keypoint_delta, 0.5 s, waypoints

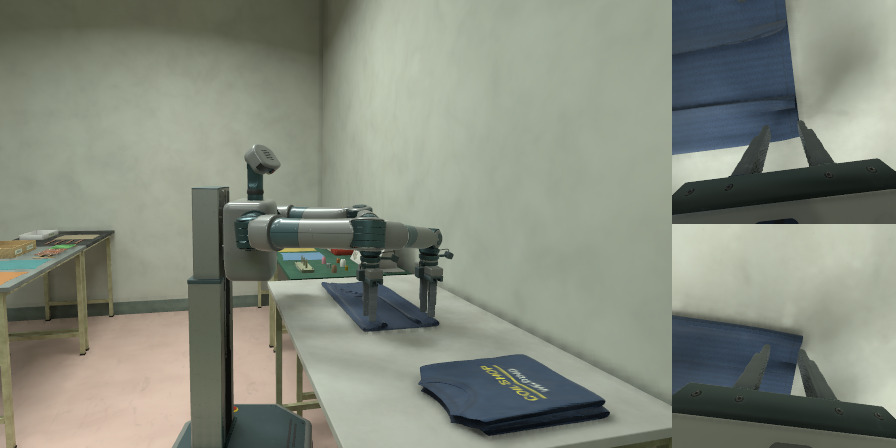R 326 472 1562, 0 100 0, 25 0 -97, 51. L 119 471 1508, 0 100 0, 25 0 -97, 50. Base. Camera 520, 0 11 99, 100 -1 0

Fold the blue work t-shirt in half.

R501528500501501499501501499 L499529499499501500500501500 B500500500
